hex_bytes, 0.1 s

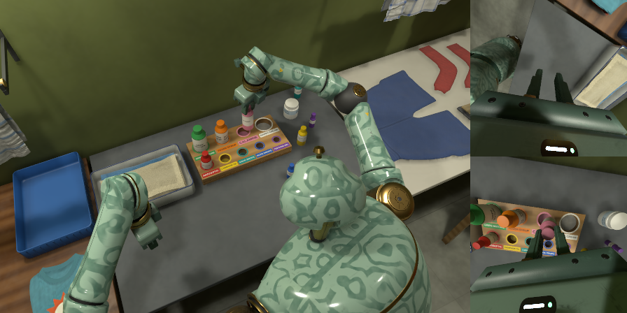R 11 818 816, -13 98 16, 72 -2 70, 23. L -235 776 347, 0 100 1, -59 -1 81, 25. Base. Camera 967, -3 80 60, 100 4 0

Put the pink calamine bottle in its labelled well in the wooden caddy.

8077CE82C800800800D62800800800800800800C50800800800
